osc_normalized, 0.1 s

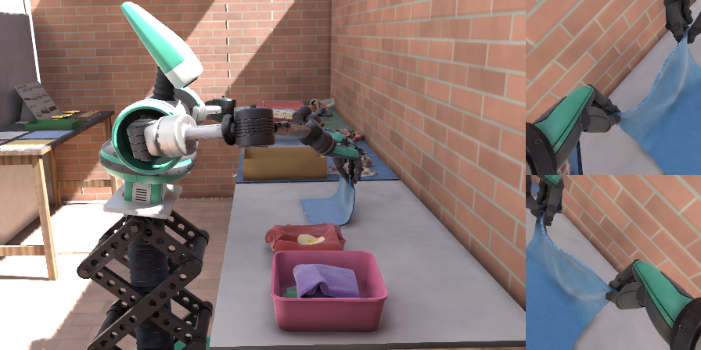R 620 31 149, 23 9 -97, 91 33 25, 0, tips 16 40 125, 21 52 126, 3 49 125, -12 47 122, -28 49 109. L 623 259 144, 22 -8 -97, -91 34 -24, 0, tips 17 -45 124, 23 -54 127, 5 -47 125, -12 -47 121, -28 -48 109. Base. Camera 348 -1544 600, 0 96 -27, 100 0 -2

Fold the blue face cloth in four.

[-0.028, -0.005, -0.016, -0.006, -0.012, -0.014, 1.00, 0.000, 0.000, 0.000, 0.000, 0.000, 0.000, 0.000, 0.000, 0.000, 0.000, 0.000, 0.000, 0.000, 0.000, 0.000, -0.031, 0.003, -0.016, -0.007, -0.010, 0.015, 1.00, 0.000, 0.000, 0.000, 0.000, 0.000, 0.000, 0.000, 0.000, 0.000, 0.000, 0.000, 0.000, 0.000, 0.000, 0.000, 0.000, 0.000, 0.000]
